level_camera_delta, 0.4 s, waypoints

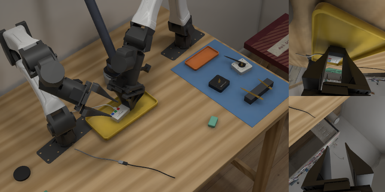R -155 851 740, 87 43 -22, 46 -58 67, 40. L -132 1052 929, -33 85 -40, 79 3 -61, 35. Camera 1071, -6 74 67, 100 7 0

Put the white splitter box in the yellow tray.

R500500500500500500499 L499500500500500500519
